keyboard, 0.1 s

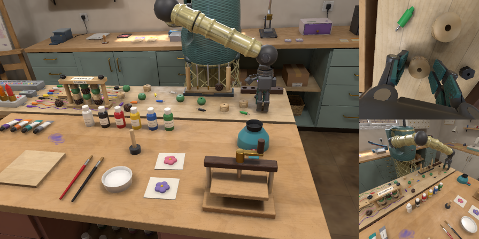R 333 601 1097, 0 100 0, 19 0 98, 58. Base. Camera 1467, -4 51 86, 100 7 0

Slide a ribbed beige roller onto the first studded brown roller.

> x40
